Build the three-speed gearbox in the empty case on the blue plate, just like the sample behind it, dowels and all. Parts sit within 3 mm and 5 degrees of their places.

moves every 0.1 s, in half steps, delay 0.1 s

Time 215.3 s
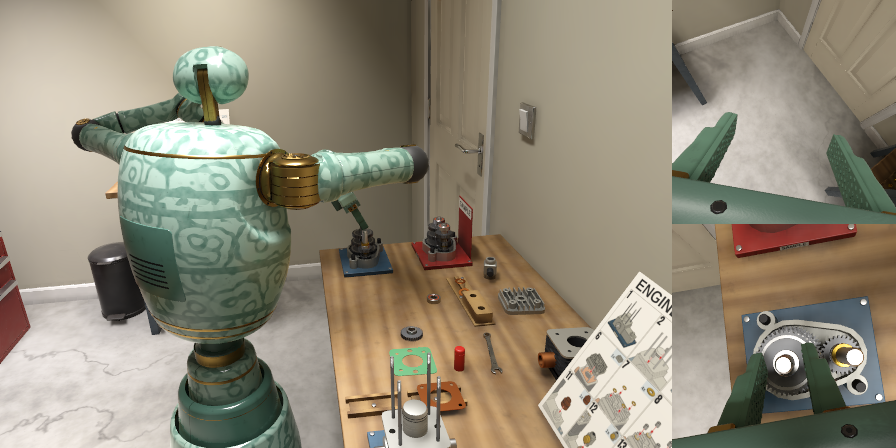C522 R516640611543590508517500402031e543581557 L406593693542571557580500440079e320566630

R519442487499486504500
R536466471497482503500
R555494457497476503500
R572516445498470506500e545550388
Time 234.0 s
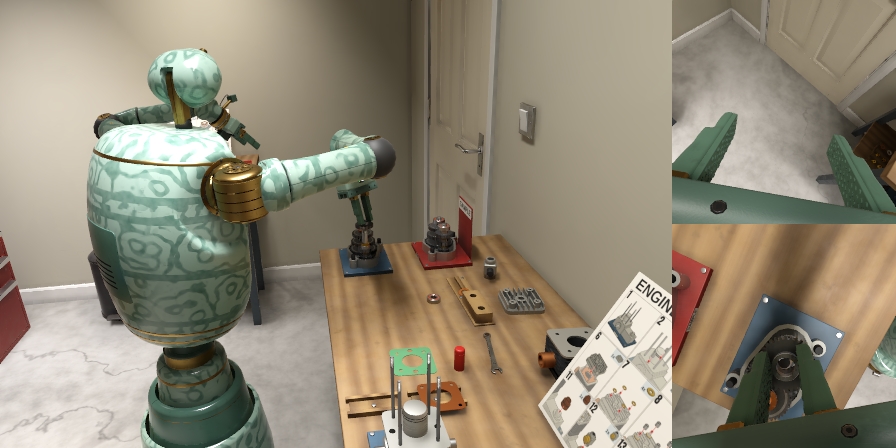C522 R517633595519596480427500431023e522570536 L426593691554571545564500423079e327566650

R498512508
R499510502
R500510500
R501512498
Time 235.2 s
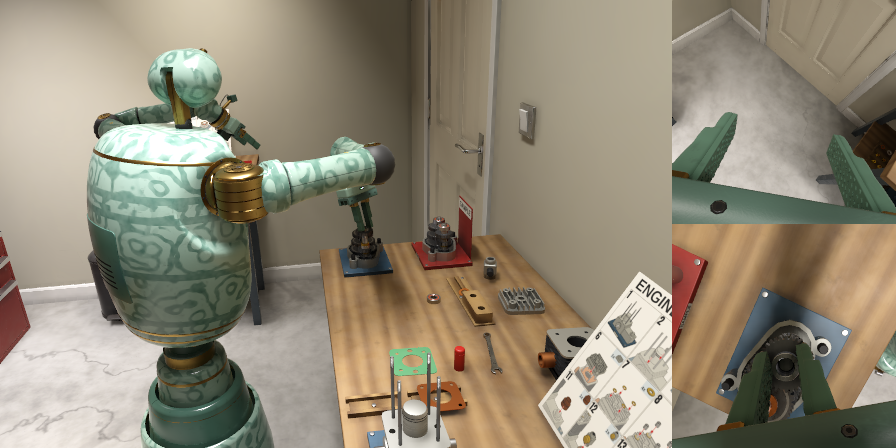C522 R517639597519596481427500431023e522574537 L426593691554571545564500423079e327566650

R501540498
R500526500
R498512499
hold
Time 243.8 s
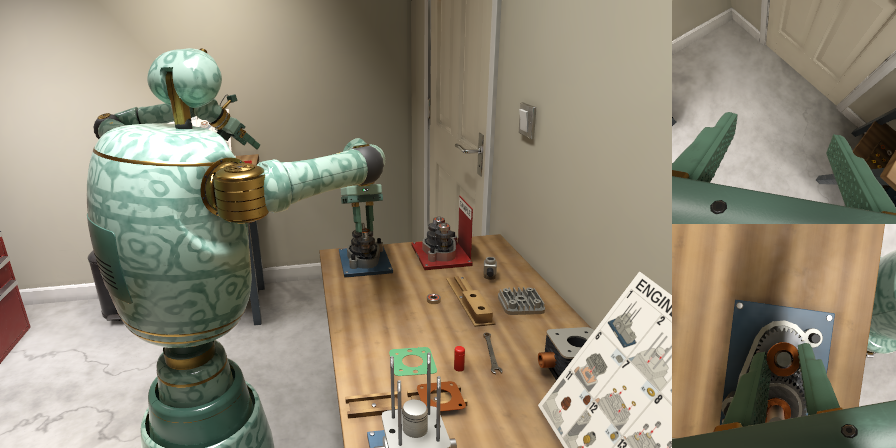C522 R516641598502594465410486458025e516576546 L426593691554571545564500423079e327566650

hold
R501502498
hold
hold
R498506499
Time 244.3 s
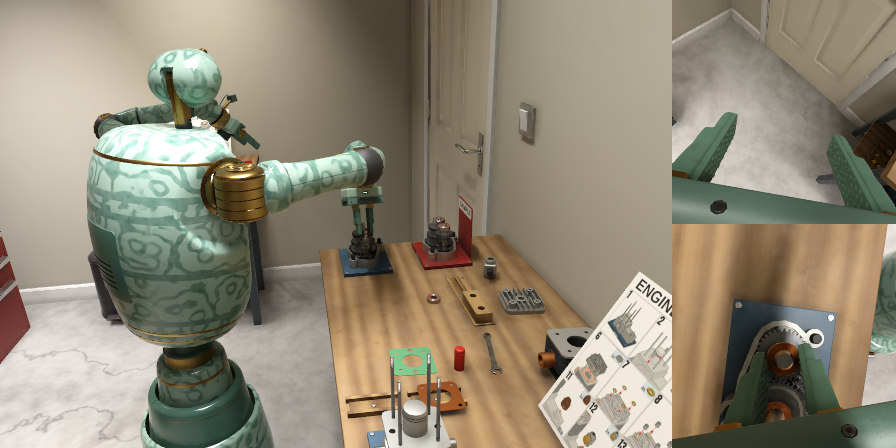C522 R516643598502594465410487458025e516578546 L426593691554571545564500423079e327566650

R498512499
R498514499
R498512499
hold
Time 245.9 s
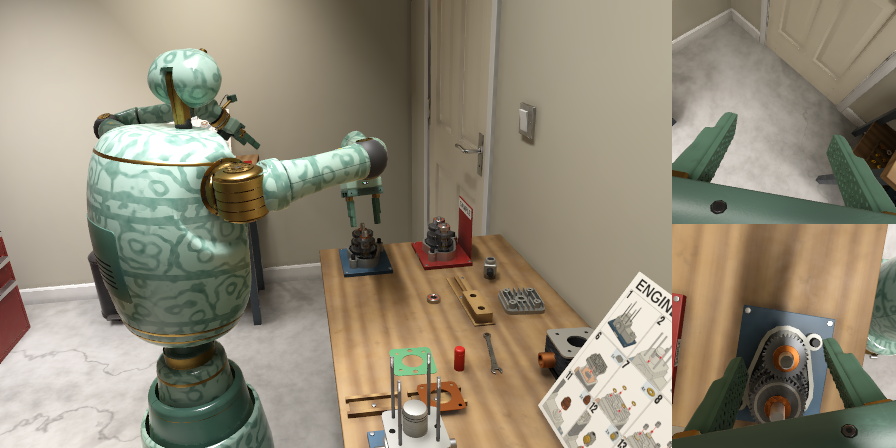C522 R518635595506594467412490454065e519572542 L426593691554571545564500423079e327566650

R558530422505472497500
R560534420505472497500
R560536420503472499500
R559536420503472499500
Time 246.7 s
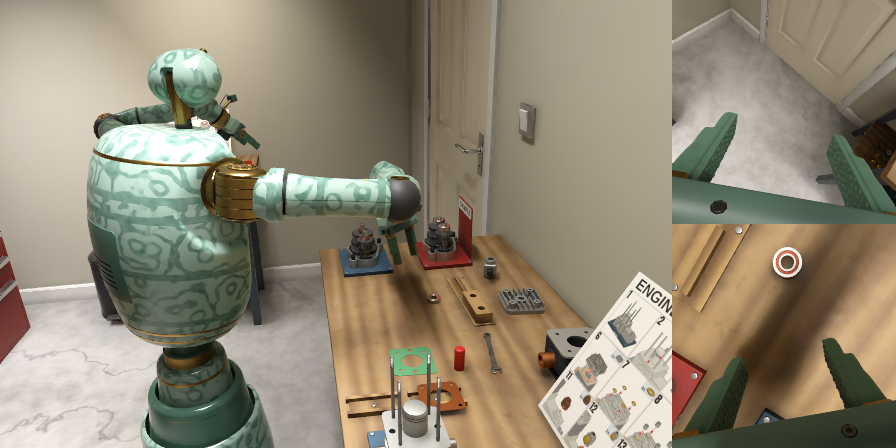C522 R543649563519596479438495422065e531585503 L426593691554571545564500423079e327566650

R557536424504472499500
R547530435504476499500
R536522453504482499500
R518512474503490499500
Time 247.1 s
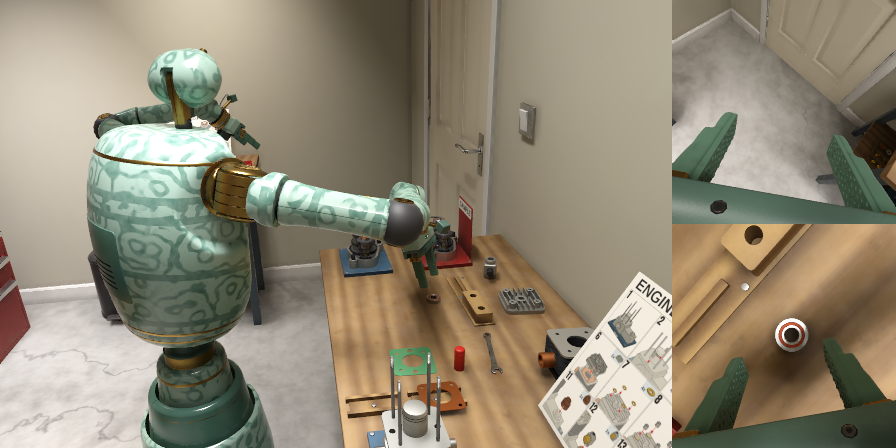C522 R555657547524596486454498411065e530590485 L426593691554571545564500423079e327566650

hold
hold
hold
R499522502500500500483
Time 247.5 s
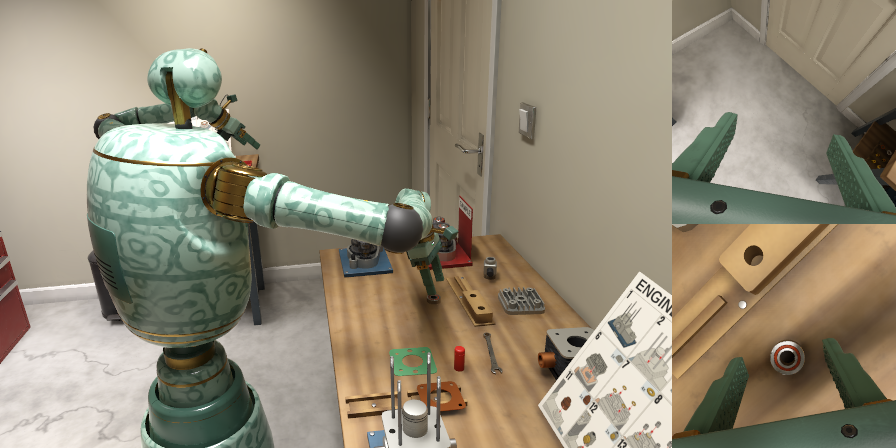C522 R558659544525596488458500409065e529590481 L426593691554571545564500423079e327566650

R499542502
R497544501
R498532499
R498516499
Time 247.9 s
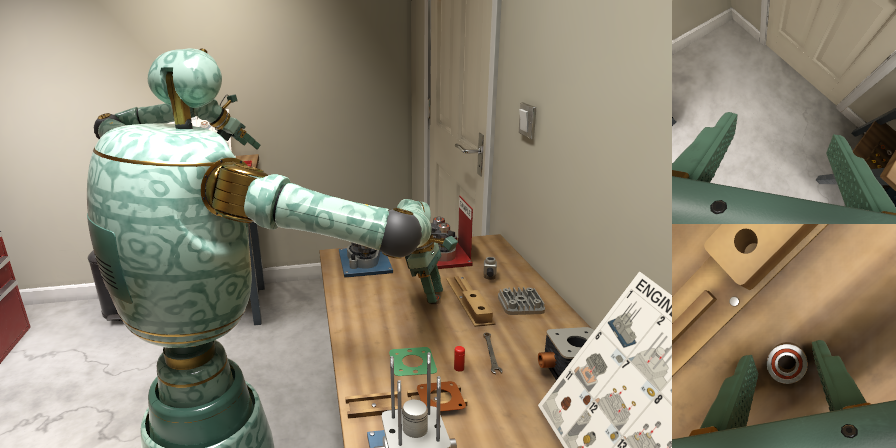C522 R558666544525596488458500409048e529594483 L426593691554571545564500423079e327566650

hold
hold
R500498500501500498460
R500498500501500498460
R500500500500500500460
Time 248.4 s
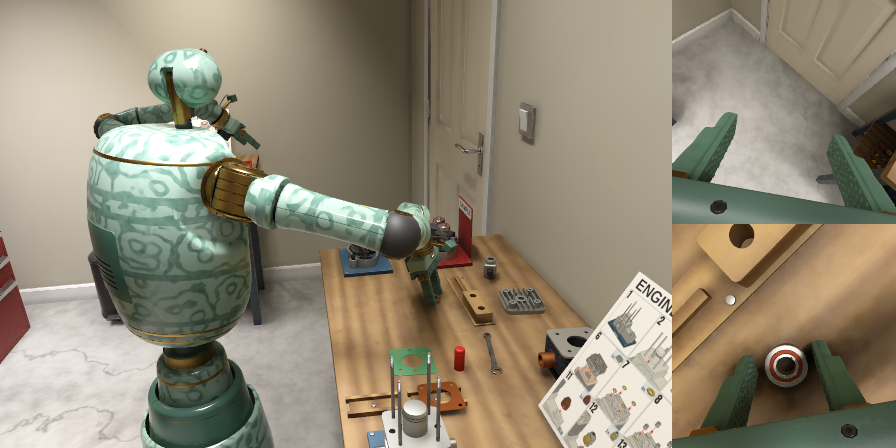C522 R558667544525596488458500409039e528595483 L426593691554571545564500423079e327566650

hold
hold
hold
R500476500
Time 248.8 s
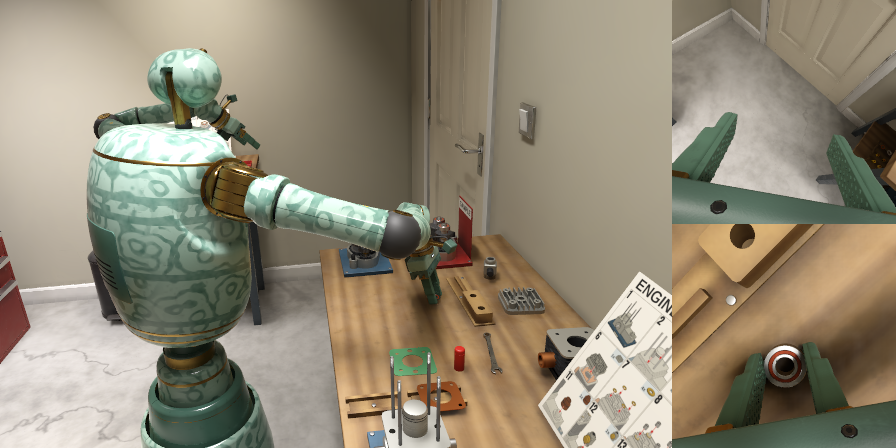C522 R558667544525596488458500409033e528595483 L426593691554571545564500423079e327566650

R497454503
R486442517
R470444537
R457446556
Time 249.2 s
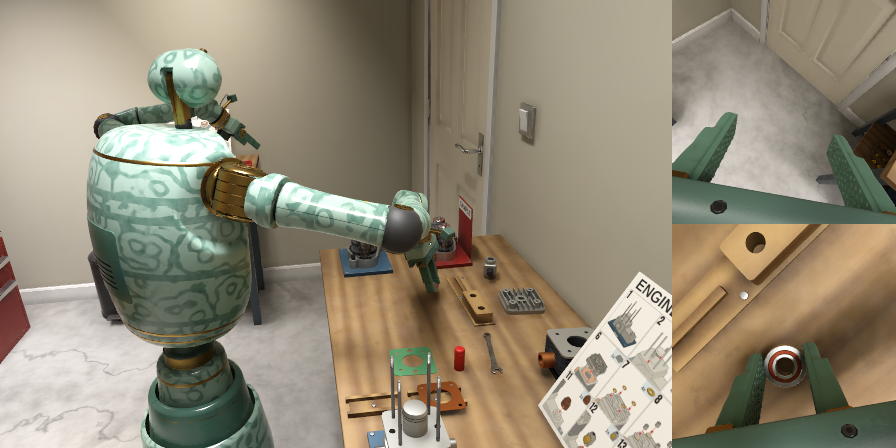C522 R556658547525596489458500409033e529592483 L426593691554571545564500423079e327566650

R449446570
R443444574
R441446576
R441448576
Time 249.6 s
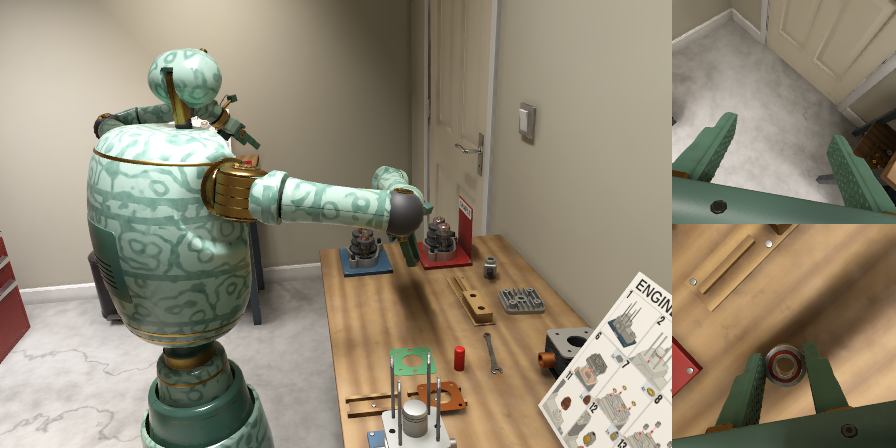C522 R545647561525596488458500409033e531587494 L426593691554571545564500423079e327566650

R443450576
R442450578502500501500
R440452578
R440456578
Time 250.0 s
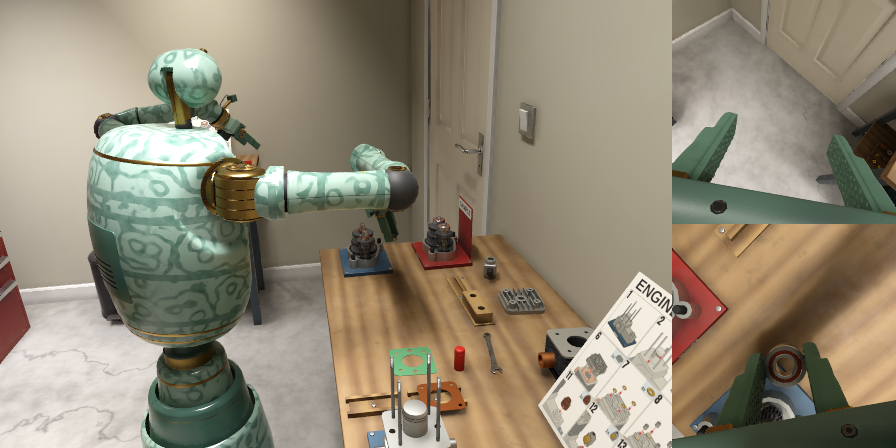C522 R532636578525596489458500409033e531581511 L426593691554571545564500423079e327566650

R441462576
R447476567
R461494553
R475516532
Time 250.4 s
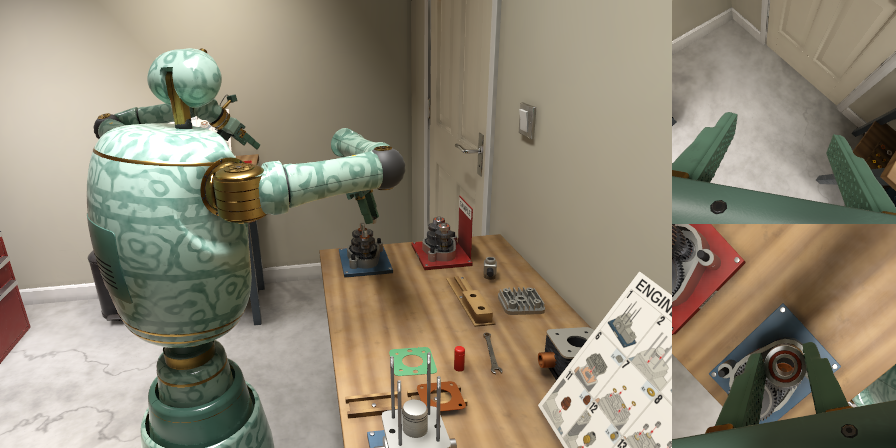C522 R521630593525596488458500409033e526574528 L426593691554571545564500423079e327566650

R489532513
R497526503
hold
hold
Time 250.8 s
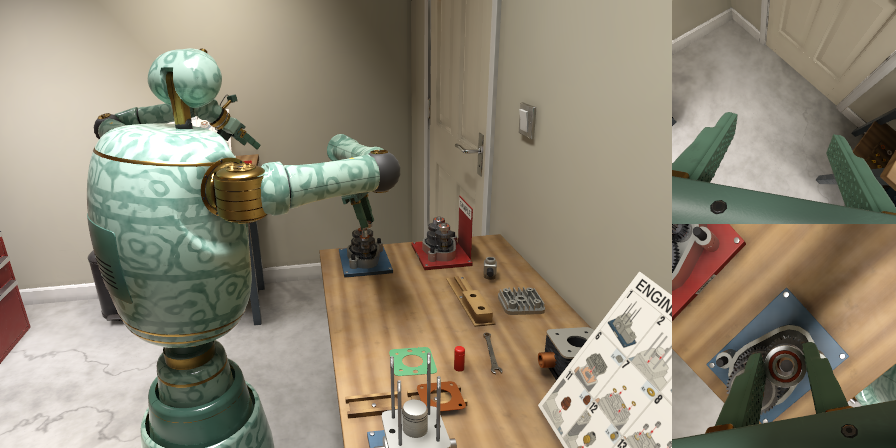C522 R519635596525596489458500409033e524577533 L426593691554571545564500423079e327566650

hold
R495504503
R490508505499500497500
R492510504
R497510503
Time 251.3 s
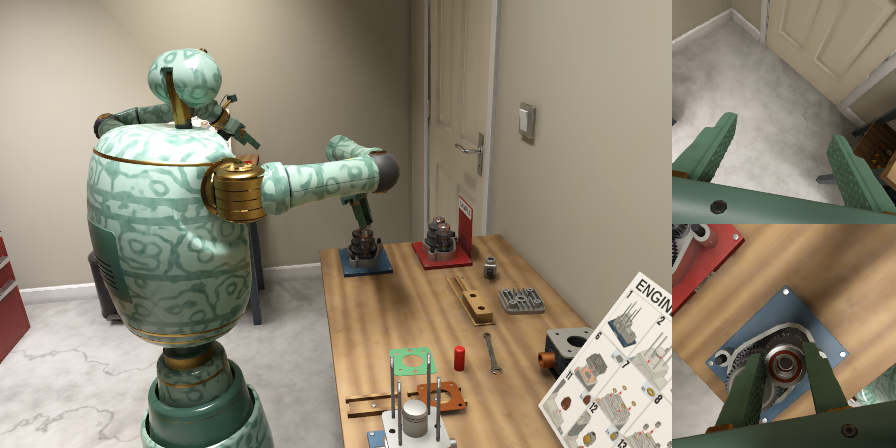C522 R517636597526596488458500409033e523578534 L426593691554571545564500423079e327566650

R500512500
R498512499
R498512499
R498512499
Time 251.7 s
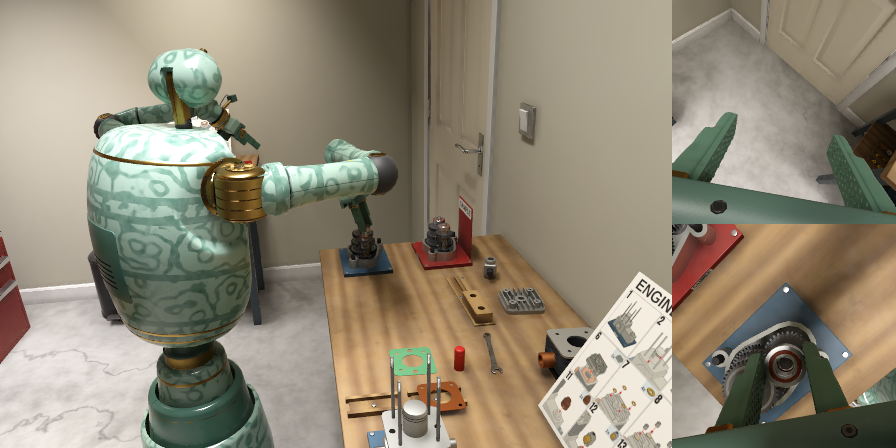C522 R517639597526596488458500409033e523579535 L426593691554571545564500423079e327566650

R501512498
R501514498
R501514498
R498512499
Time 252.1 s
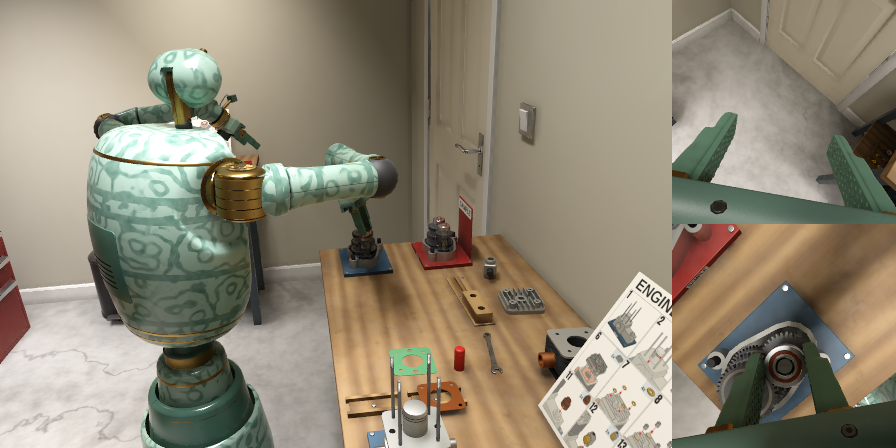C522 R517642597526596488458500409033e523581535 L426593691554571545564500423079e327566650

R498508499
hold
R501502498499500502500
hold
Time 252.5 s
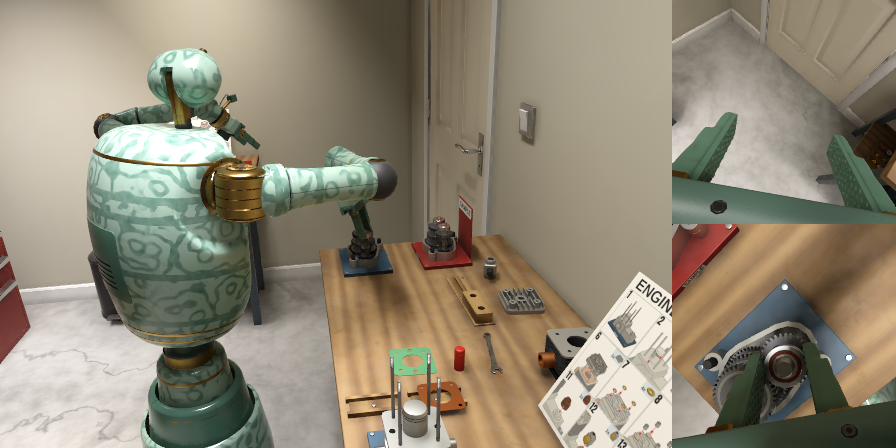C522 R517643597526596488458500409033e523582535 L426593691554571545564500423079e327566650

hold
R500502500500500500510
R500502500500500500509
hold
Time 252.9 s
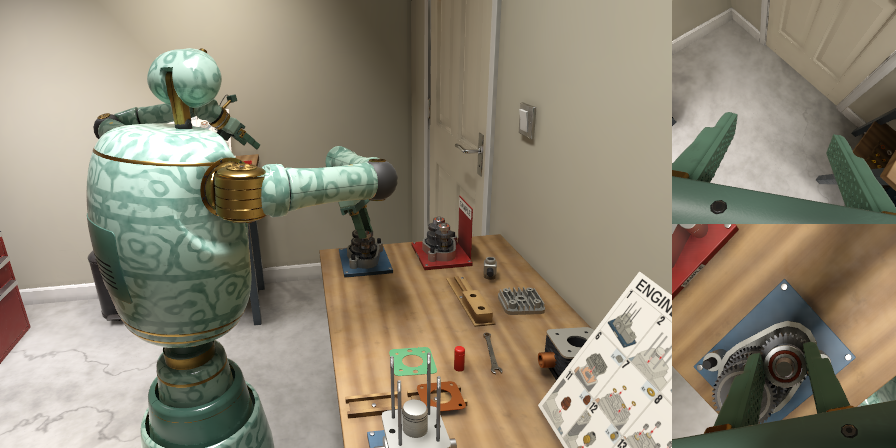C522 R517643597525596488458500409043e523583535 L426593691554571545564500423079e327566650

hold
R499494497
R499474497
R501456498501500498523
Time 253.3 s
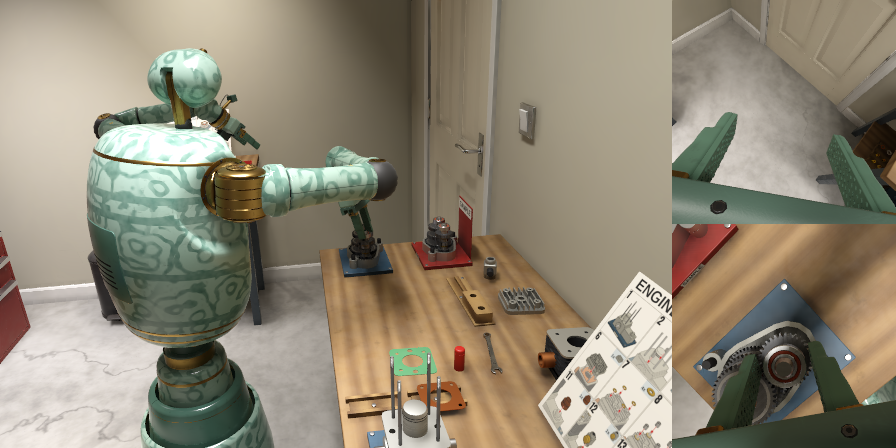C522 R517643597525596488458499409042e523582535 L426593691554571545564500423079e327566650

R507456490
R517470478499500497500
R538488458497500497500
R558500436497500495500
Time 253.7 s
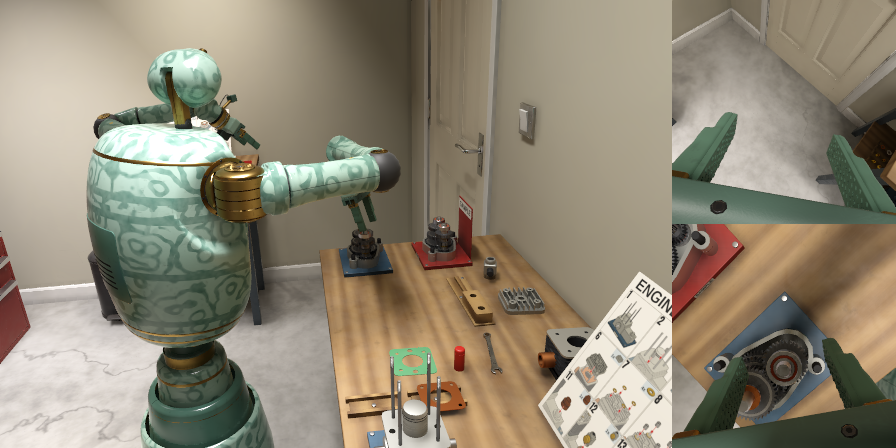C522 R520635594527596488458500409065e524577532 L426593691554571545564500423079e327566650

R568510423498500493500
R570512417496500492500
R570514417495500494500e518518422
R571514420496500492500e512520420
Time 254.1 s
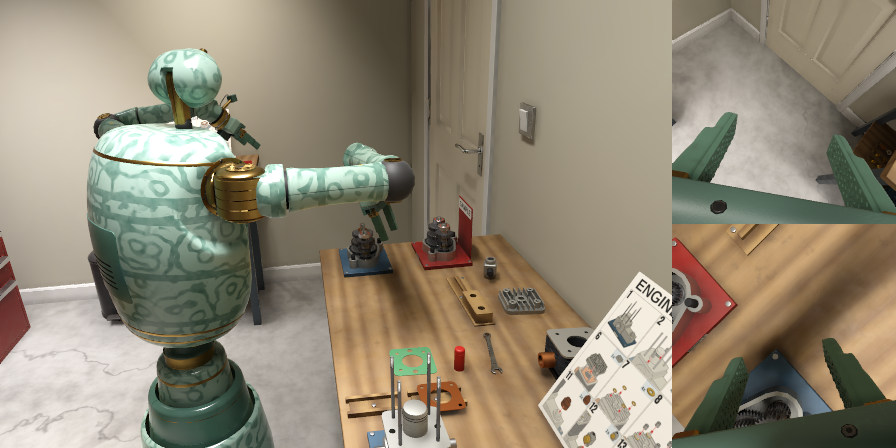C522 R534637578531594486458500409065e530578517 L426593691554571545564500423079e327566650

R572516418496502492500e508520421
R572514418496502492500
R570516417496500492500
R570516417496500492500
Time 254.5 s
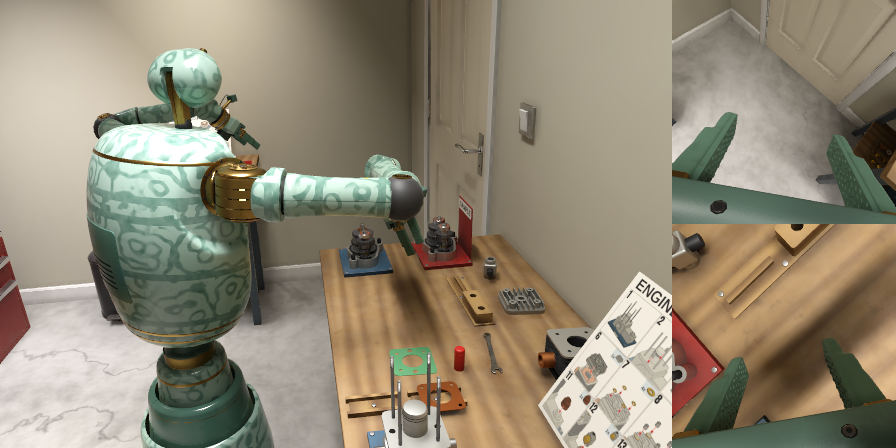C522 R550641561536592483458500409065e532582500 L426593691554571545564500423079e327566650

R570516417496500492500
R571516420496500492500
R571516420496500492500
R569516419498500493500
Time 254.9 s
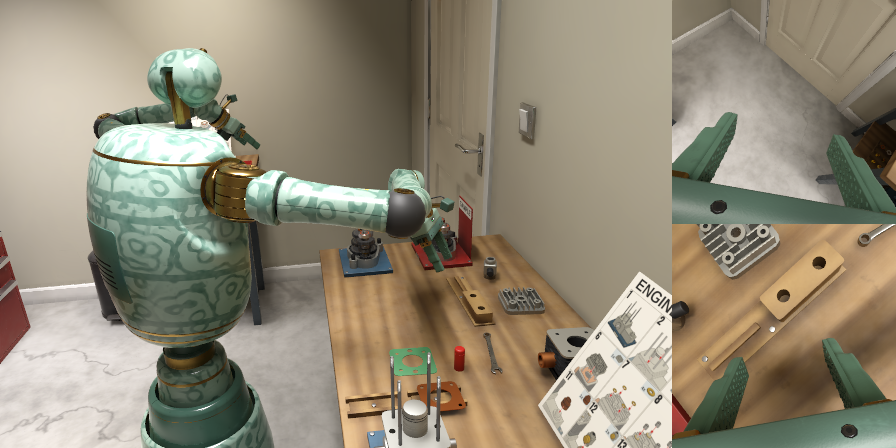C522 R565644543540589481458500409065e531584485 L426593691554571545564500423079e327566650

R570516417498500493500
R569516419496500492500
R571516420496500492500
R569516421496500492500
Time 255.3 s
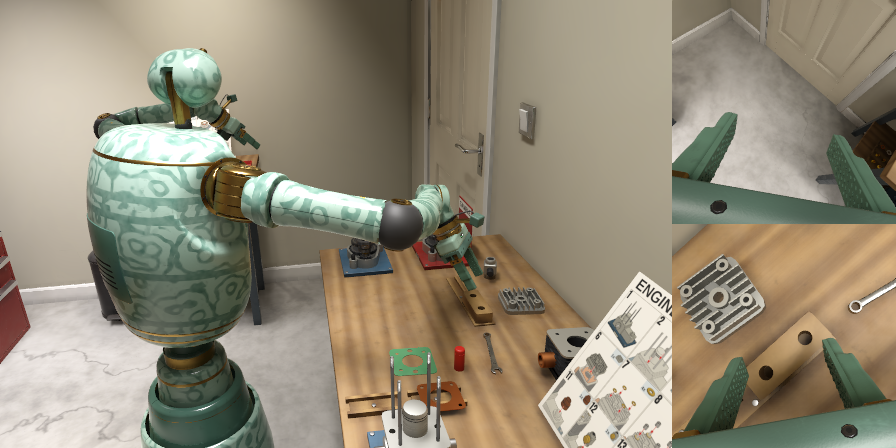C522 R580648526545587479458499409065e528586474 L426593691554571545564500423079e327566650

R570516417499500491500
R569518419499500491500
R569518421496500492500
R568516423496500492500e495498490
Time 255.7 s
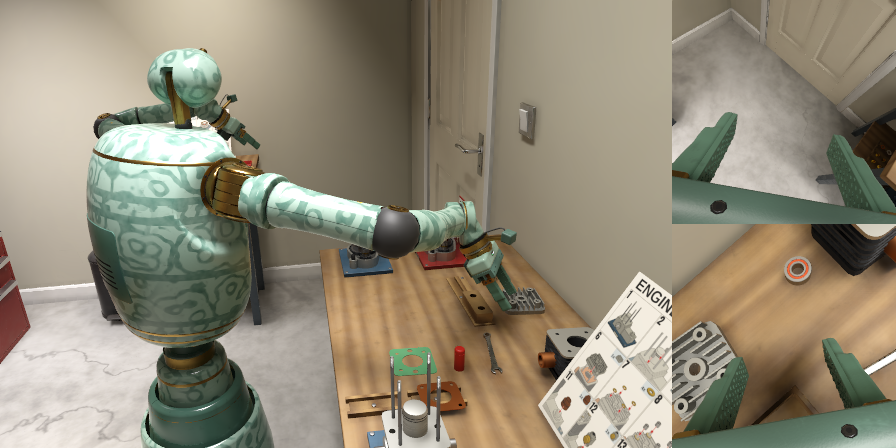C522 R595652509549584477458500409065e525586467 L426593691554571545564500423079e327566650

R556512436498500493500
R542508452
R522504476
R507500492501500498500
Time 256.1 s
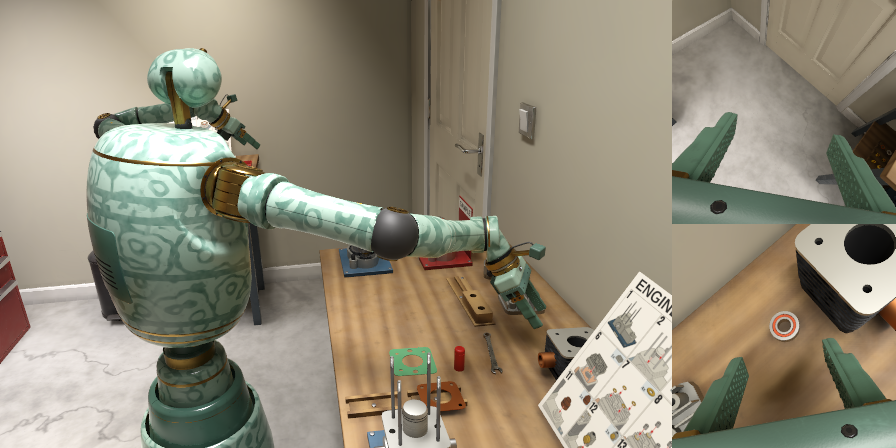C522 R607654496552582476458500409065e525587466 L426593691554571545564500423079e327566650

R499500502
hold
R499500502500500500484
R500498500
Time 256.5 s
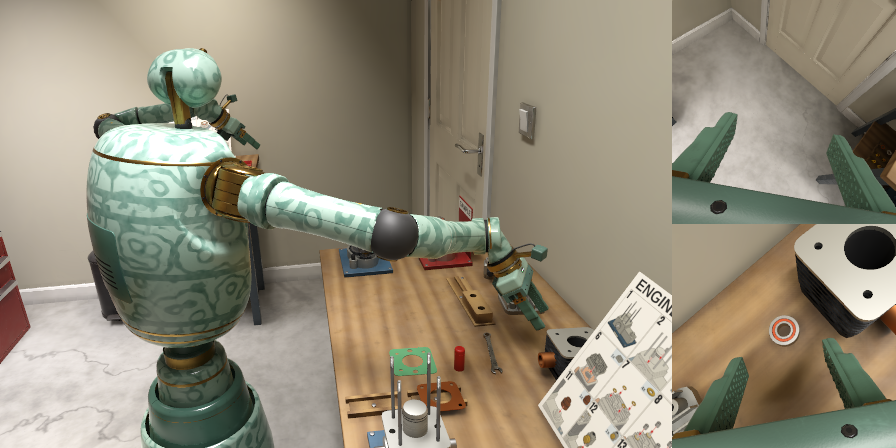C522 R607655496553582476458500409064e525587466 L426593691554571545564500423079e327566650

hold
hold
R503502497
R524514489
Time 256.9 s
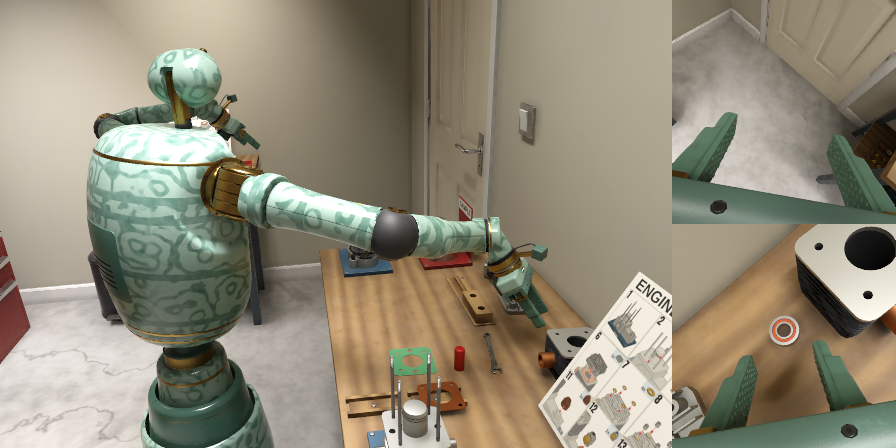C522 R607654496553582476458500409049e525587466 L426593691554571545564500423079e327566650

R546528479
R546540479
R532544485499500497500
R515540492
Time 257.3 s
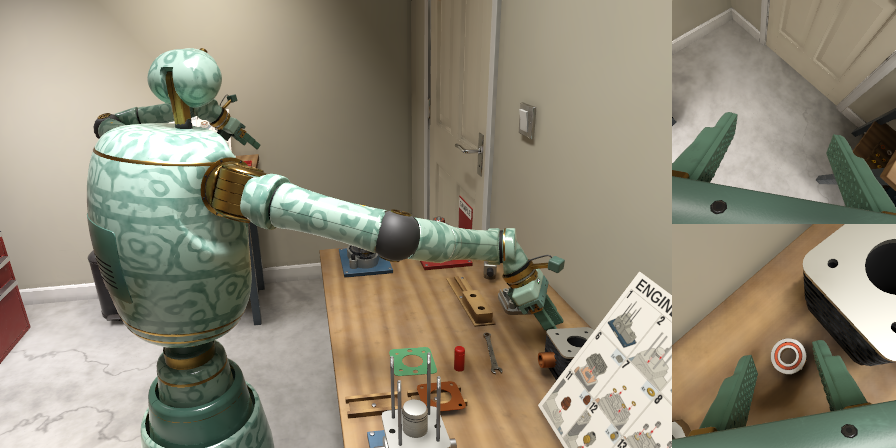C522 R615661493552582476458500409049e526590473 L426593691554571545564500423079e327566650

R506532495
R501518498500500500500
hold
hold
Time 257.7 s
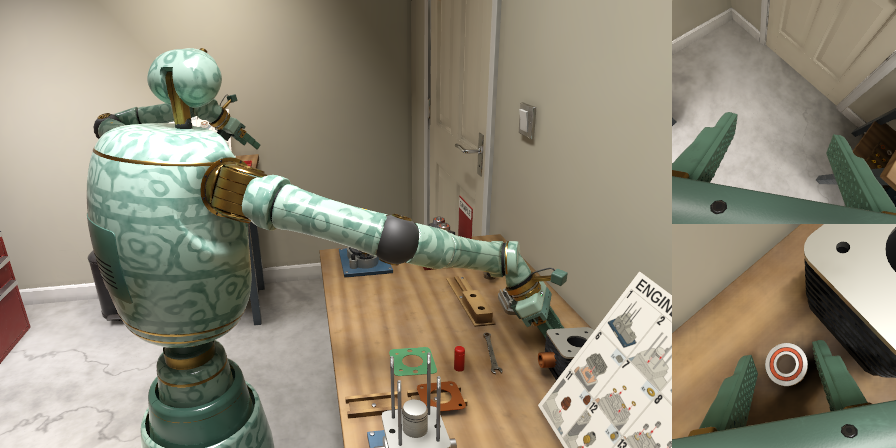C522 R617667492553581476458500409049e527594477 L426593691554571545564500423079e327566650

R498498499500500500460
R498500499500500500460
R500500500500500500460
hold
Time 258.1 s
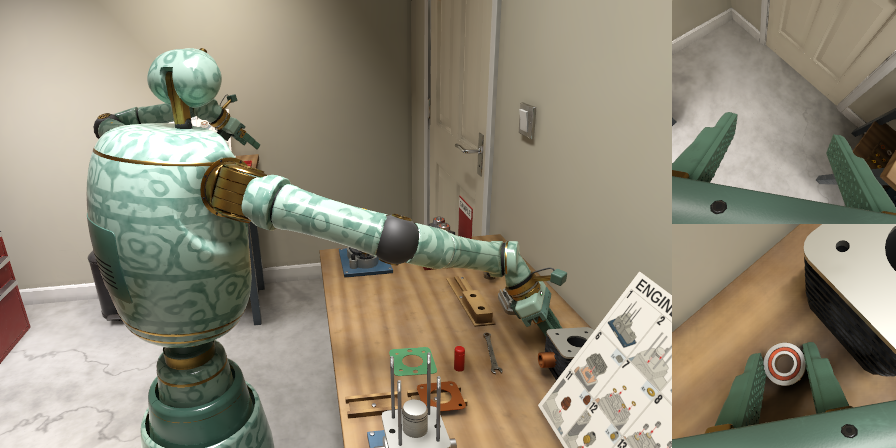C522 R617667492553581476458500409033e527594477 L426593691554571545564500423079e327566650

hold
hold
R500478500
R497456503500498500500
R481450521500490500500
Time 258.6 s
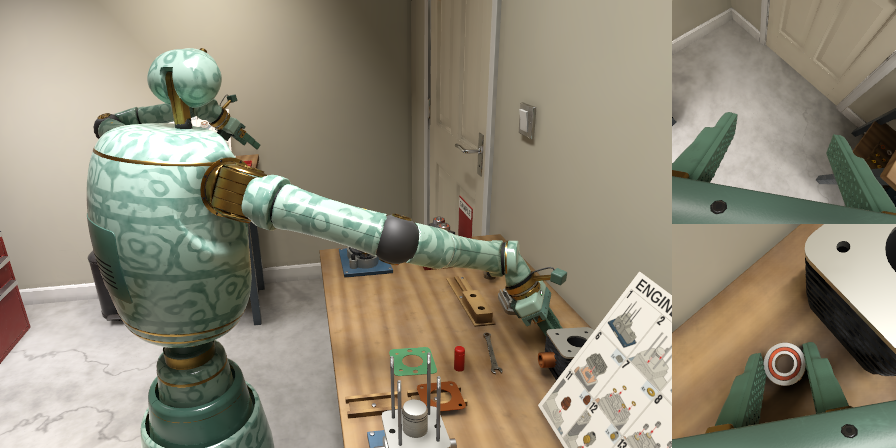C522 R617665492553581476458500409033e527594477 L426593691554571545564500423079e327566650

R463460543500480500500
R448464565500472500500
R437466581500468500500
R430468589500466500500e492478472
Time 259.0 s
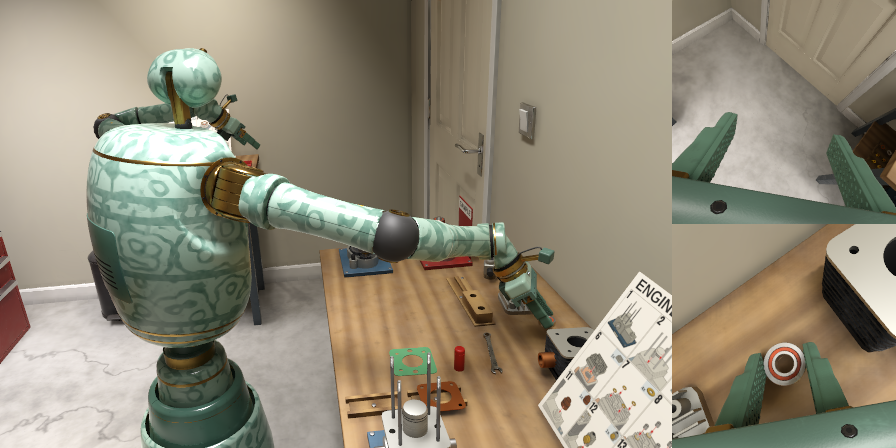C522 R610656500556581482470500404033e525589468 L426593691554571545564500423079e327566650

R430470589500464500500e495480482
R428472591500464500500
R427472592499464502500
R427474592501464503500
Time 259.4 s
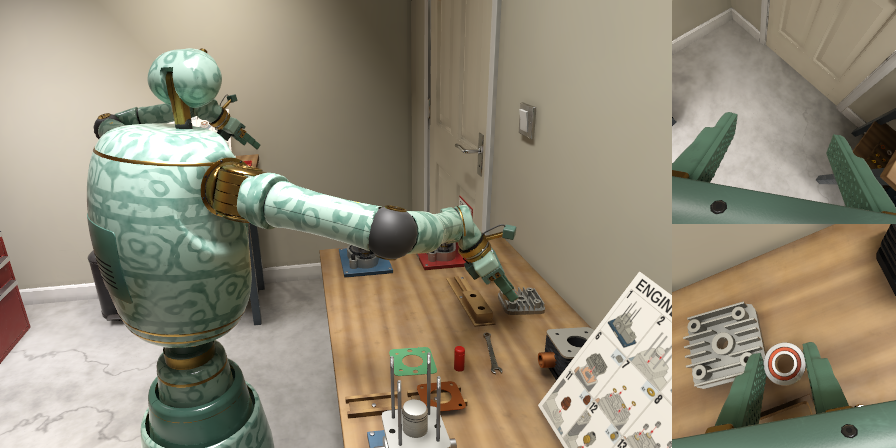C522 R595650519559581497496500400033e524585463 L426593691554571545564500423079e327566650

R427474592502462501500
R425474592500462500500
R425474592500464500500
R425474594500464500500
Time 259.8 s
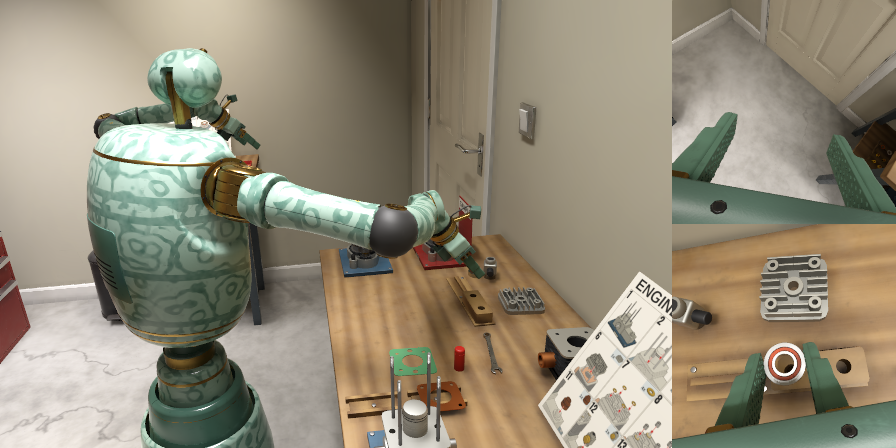C522 R579644538557581513522500403033e524585465 L426593691554571545564500423079e327566650

R425474592500464500500
R425474592500464500500e515496538
R423474591502464501500
R423474591499462502500
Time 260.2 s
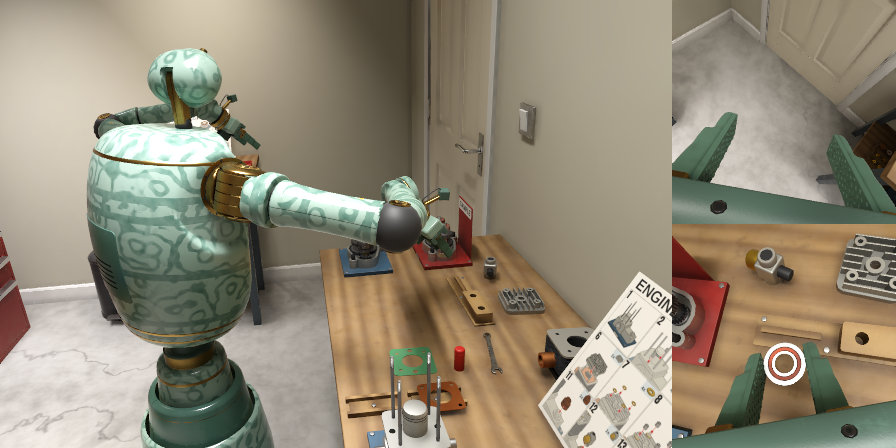C522 R563639558552581527547499412033e527585472 L426593691554571545564500423079e327566650

R424476589499464502500
R424476589500464500500
R422478589502464501500
R421478591502464501500
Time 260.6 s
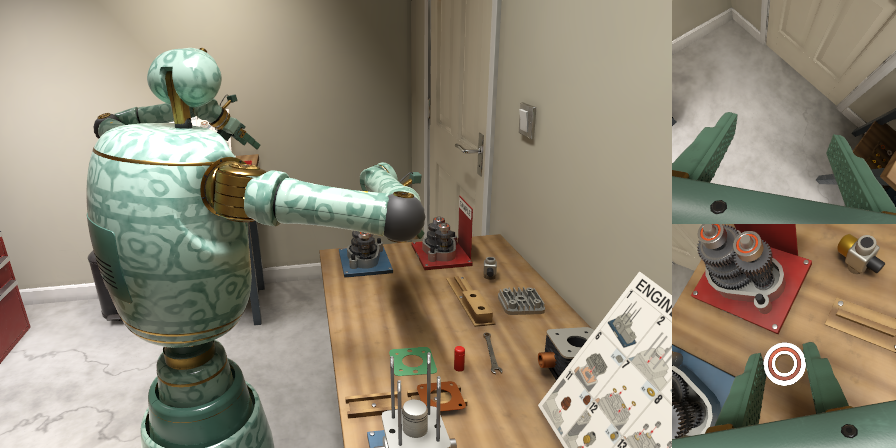C522 R547634577543581540569500427033e530585484 L426593691554571545564500423079e327566650

R422478589500464500500
R422480589500464500500
R423484587502464501500e500494575
R426494582502466501500
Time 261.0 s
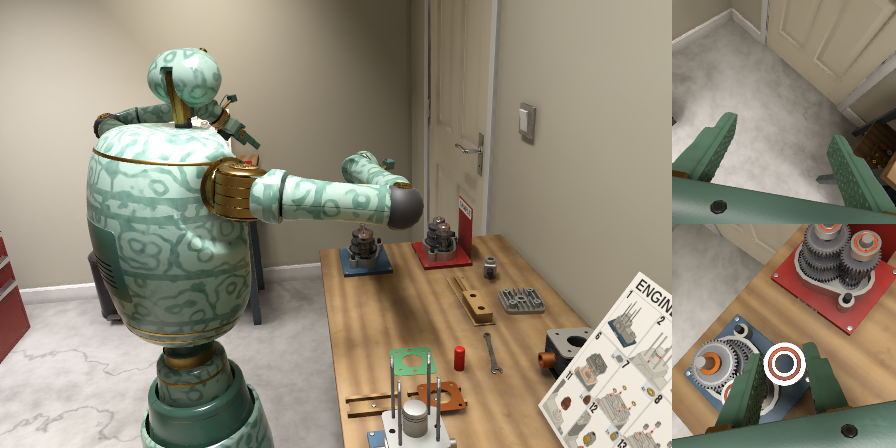C522 R530630596531581549585500448033e532585499 L426593691554571545564500423079e327566650

R436504570500470500500
R456522547500478500500
R478532523502486501500
R492524506502494501500
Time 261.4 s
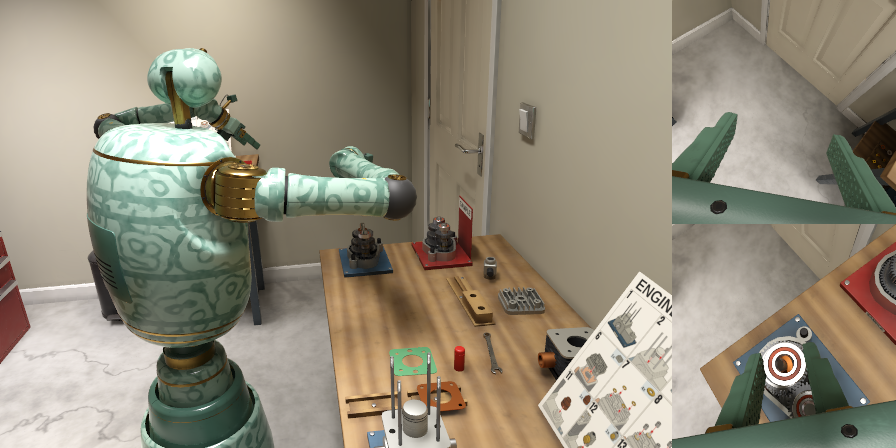C522 R517631611519581555595500467033e530586513 L426593691554571545564500423079e327566650

hold
hold
hold
R498504499
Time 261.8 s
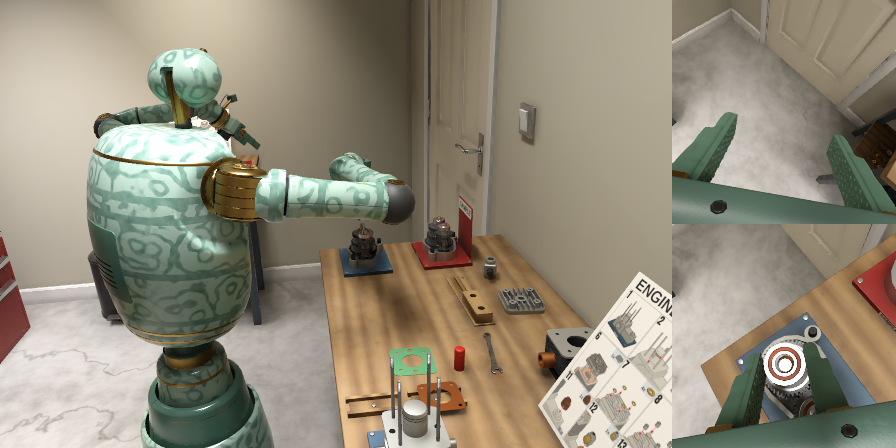C522 R516634612517581556595500470033e530588513 L426593691554571545564500423079e327566650

R497510501
R497512503
R497512501
R498512499
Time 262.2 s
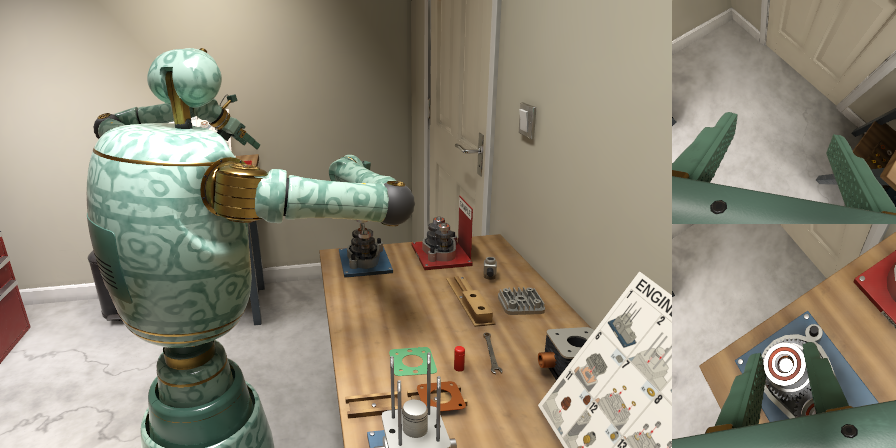C522 R515636612517581556595500470033e529590514 L426593691554571545564500423079e327566650

R501512498
R501512498
R501512498
R501512498
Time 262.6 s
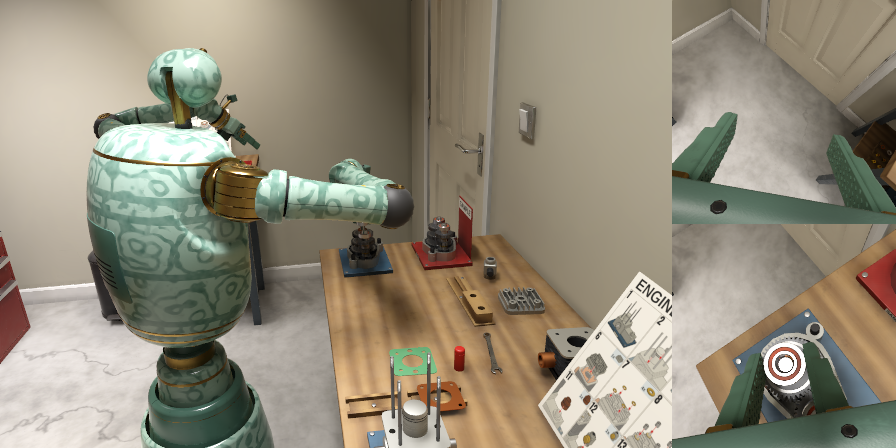C522 R515639612517581556595500470033e529591513 L426593691554571545564500423079e327566650

R499512497
R499514497
R499514497
hold
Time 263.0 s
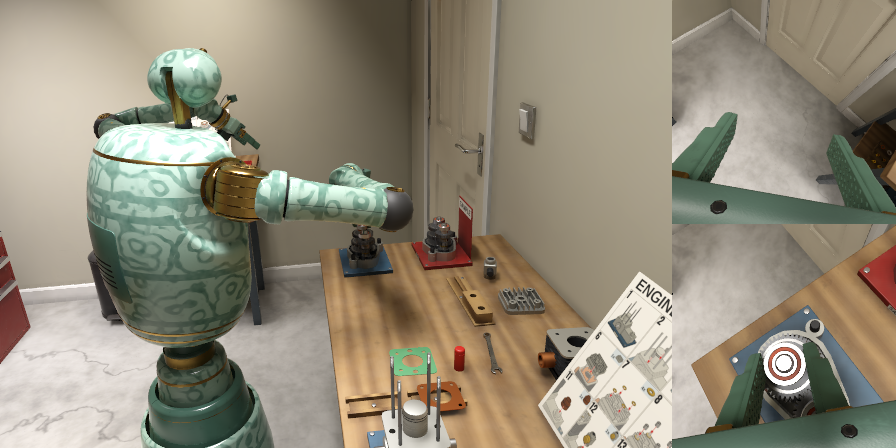C522 R515642612518581556595500470033e529593513 L426593691554571545564500423079e327566650

R500502500
R500502500
hold
R500502500500500500510
R500502500500500500509
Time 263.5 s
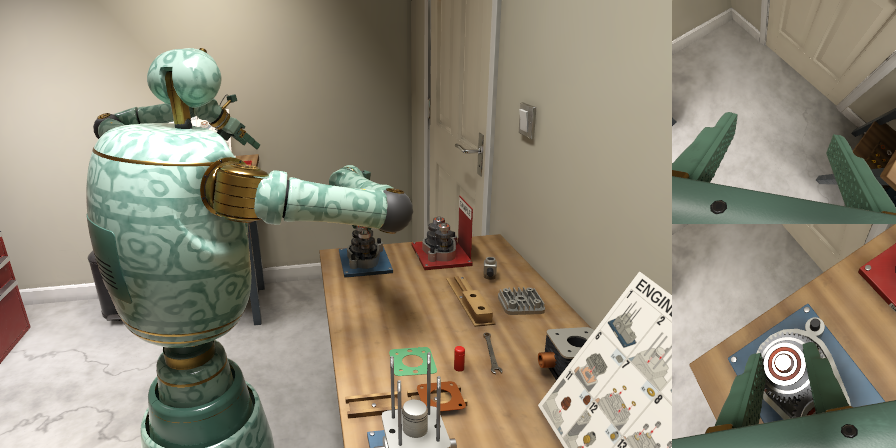C522 R515642612518581556595500470033e528593513 L426593691554571545564500423079e327566650

hold
hold
R499494497
R499474497
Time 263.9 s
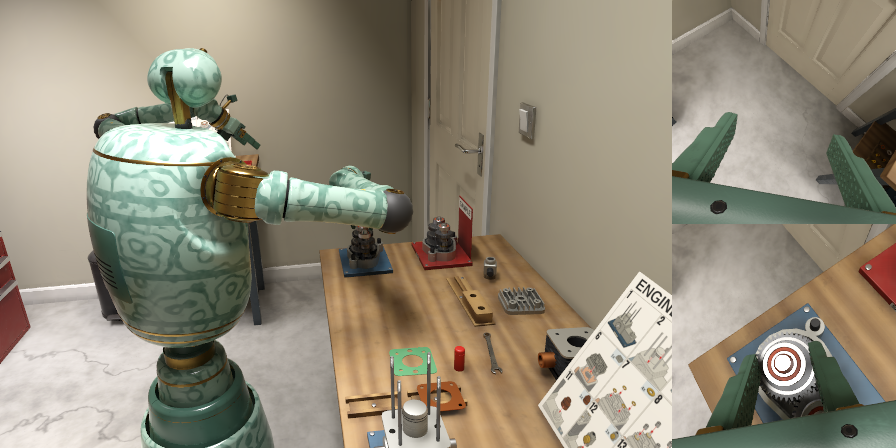C522 R515643612517581556595500470042e528594513 L426593691554571545564500423079e327566650

R499450497
R498428493500506500500
R496414486500512500500
R492408479500514500500
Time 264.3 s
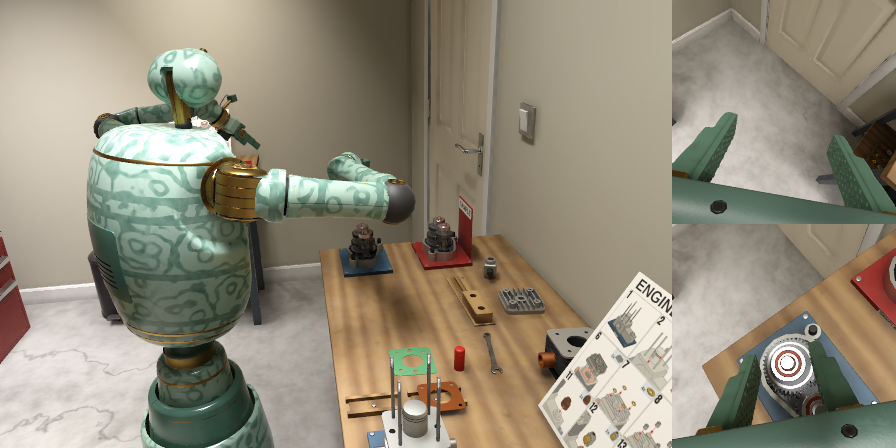C522 R515631611519581556594500467042e530588513 L426593691554571545564500423079e327566650

R489406474500516500500
R489406469500518500500
R491408470500518500500
R491408468498516499500
